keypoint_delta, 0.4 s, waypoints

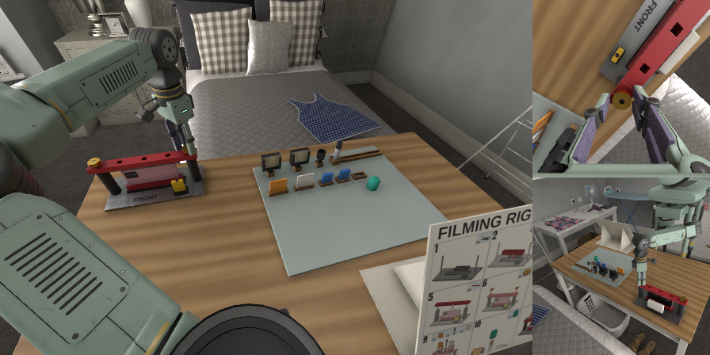R -225 382 500, 0 100 0, -76 0 64, 36. Base. Head -12 46. Camera 531, 0 72 70, 100 0 0

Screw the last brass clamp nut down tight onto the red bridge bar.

R500500500470500521530500479 B500500500
